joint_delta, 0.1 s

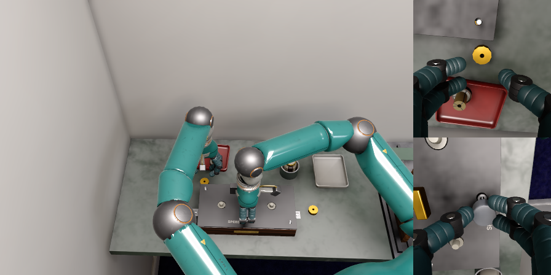R joints 138 32 -73 89 108 -95 -62, 443 85 897, -2 1 -100, -87 49 3, 16, tips 0 -17 145, 12 14 147, -12 18 146. L joints 145 48 -107 66 -59 84 104, 634 126 879, 0 1 -100, 46 89 0, 33, tips 0 26 145, 12 -24 147, -12 -24 146. Torso joints 293. Base. Camera -27 391 1963, 56 -24 -79, -45 -89 -4

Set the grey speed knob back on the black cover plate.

R493505498514493507506485t500512496i500493498m500486495 L500500500500500500500501t500499500i500500500m500500500 B500500500
